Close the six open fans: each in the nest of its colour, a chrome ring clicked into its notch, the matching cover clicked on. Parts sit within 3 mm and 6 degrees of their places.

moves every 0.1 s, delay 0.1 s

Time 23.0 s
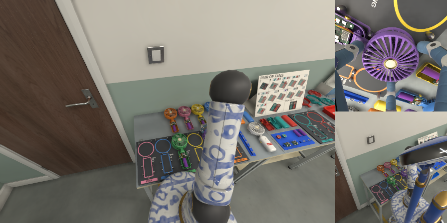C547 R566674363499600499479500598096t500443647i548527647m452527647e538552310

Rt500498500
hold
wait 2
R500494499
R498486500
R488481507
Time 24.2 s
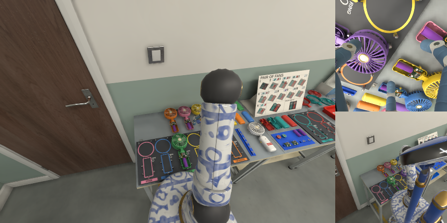C547 R552666373499600499479501598106t500439647i553530647m447530647e531551310

R457500530
R457501531
R457501531
R457500530501500500500
R457500530
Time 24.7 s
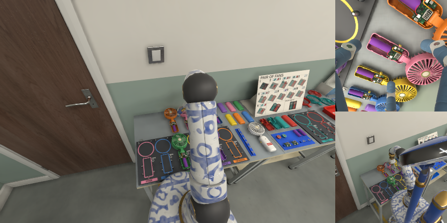C547 R529666390500600499479501598106t500439647i553530647m447530647e520558318

R457501530
R460502527
R464503524
R476506515
R488508507
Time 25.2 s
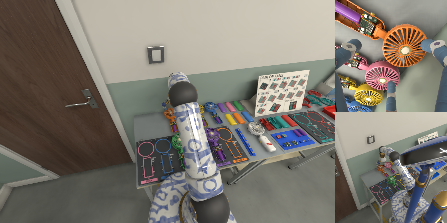C547 R506666406500600499480501598106t500439647i553530647m447530647e511571327

R496505502
R499502499501500500500
R501500498
hold
hold
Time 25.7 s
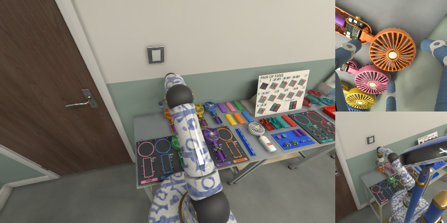C547 R503668408500600500480500598106t500439647i553530647m447530647e509574329

hold
R500505499
R499510500
R500513501
R500514500501499500500
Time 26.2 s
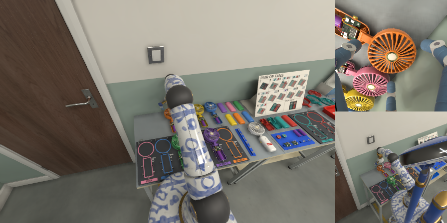C547 R502670409500600500480500598106t500439647i553530647m447530647e509575329

R500513498
R500510498500500500500
R501506498
hold
hold
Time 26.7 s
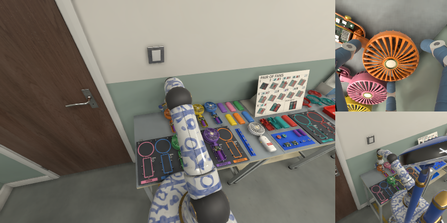C547 R502676409500600500479500598106t500439647i553530647m447530647e509578331

Rt500504500i498499500m502499500
Rt500506500i496498500m504498500
hold
Ri496497500m504497500
Ri496497500m504497500
Rt500501500i496497500m504497500
Rt500502500i495498500m505498500
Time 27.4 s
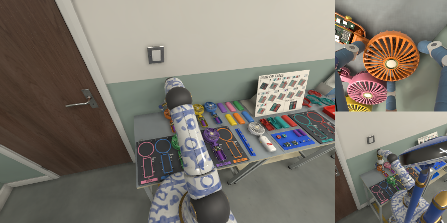C547 R502676409500600500479500598094t500444647i548527647m452527647e509578331

Rt500499500i500501500m500501500
Rt500505500i492496500m508496500
Rt500512499i483490498m517491498
Rt500518498i476486496m524486496
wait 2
Rm522488496
hold
R500499498
R500493498
R501484497
R504471495
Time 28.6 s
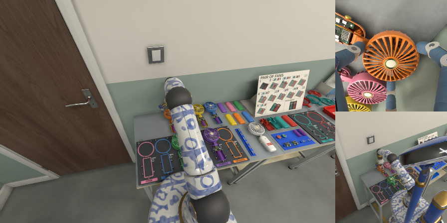C547 R502675409500600500479500598090t500446646i546526647m455526646e509578331

R510462493
R526468486
R542479479e513488495
R550490475
R551497474
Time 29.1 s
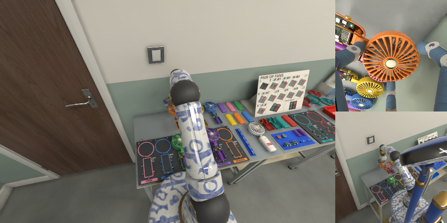C547 R513660405500600500479500598090t500446646i546526646m455526646e514566324

R552500474
R553500473
R551500474
R552500474
R551500474
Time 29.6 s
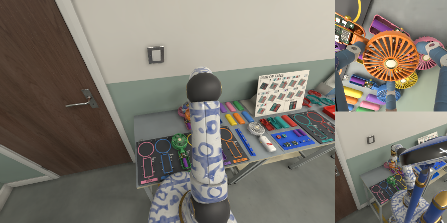C547 R541659391500600501479499598090t500446646i546526646m455526646e525556317

R551500474
R551500474
R551500474
R551500474
R550501474
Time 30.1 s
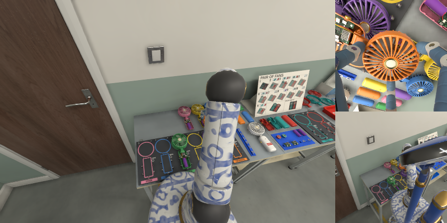C547 R569659378500600501479499598090t500446646i546526646m455526646e538553312

R547506475
R540512480
R525516488499501499500
R510517494
R501510498
